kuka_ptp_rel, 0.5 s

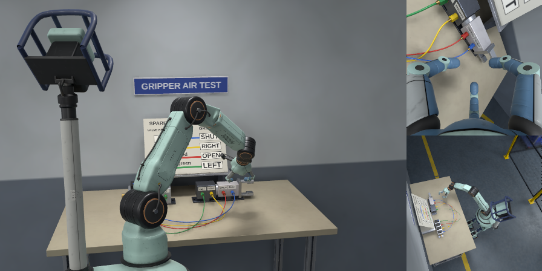R joints 59 29 96 -109 -43 136, 426 -462 174, 69 -7 -72, 28 -89 36, 59, tips 0 -37 140, 33 19 139, -33 19 139. Torso joints 233. Base. Camera -1301 69 804, 95 -20 -24, -21 -98 0

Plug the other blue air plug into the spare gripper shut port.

PTP_REL {A1 0.42, A2 -0.70, A3 0.30, A4 -0.50, A5 -0.46, A6 0.36}
GRIP(59.3)
